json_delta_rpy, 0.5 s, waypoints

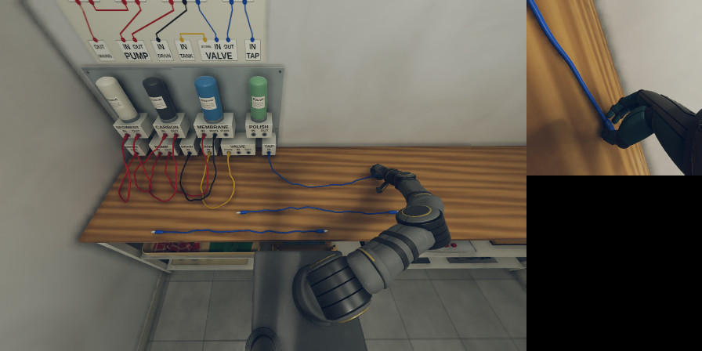R 564 -415 834, 28 -32 -90, 95 24 21, 18, tips 12 25 103, 20 56 106, 5 56 105. Base. Head 0 52. Camera 14 158 1538, 61 0 -79, 0 -100 0

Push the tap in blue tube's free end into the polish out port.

{"arm": {"position": {"x": -0.4, "y": -0.6, "z": -2.2}, "rotation": {"roll": 0.1, "pitch": 0.0, "yaw": 0.1}, "grip": 0.11, "thumb": {"thumb_x": 0.9, "thumb_y": 3.8, "thumb_z": 0.0}, "index": {"index_x": -0.6, "index_y": -8.9, "index_z": -0.5}, "middle": {"middle_x": 0.0, "middle_y": -6.7, "middle_z": -0.7}}, "base": {"forward": 0.1, "left": 0.0, "turn_left": 0.0}}
